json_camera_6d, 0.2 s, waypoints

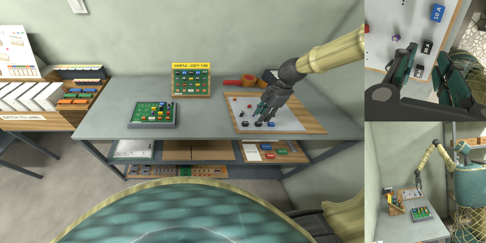R 397 -31 629, 1 65 76, -1 76 -65, 38. Base. Camera 554, 0 -65 -76
{"arm": {"position": [0.397, -0.031, 0.629], "rotation": [1.000, 0.005, -0.011, -0.011, 0.758, -0.652], "gripper": 0.038}, "base": [0.000, 0.000, 0.000]}

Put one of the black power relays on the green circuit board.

{"arm": {"position": [0.408, -0.025, 0.635], "rotation": [1.000, 0.000, -0.019, -0.013, 0.757, -0.653], "gripper": 0.038}, "base": [0.000, 0.000, -0.001]}
